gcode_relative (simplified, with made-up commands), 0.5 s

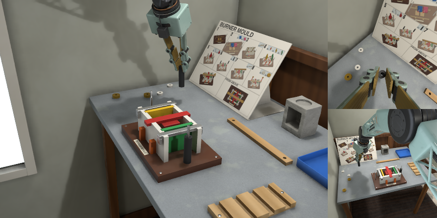R 1127 310 165, 36 24 -90, 56 -83 1, 20. Base. Camera 580 -729 571, 37 81 -45, 91 -41 0

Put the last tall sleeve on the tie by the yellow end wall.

G91 G1 X-79.6 Y-60.3 Z47.4 A-0.2 B0.3 C21.0 S9.5
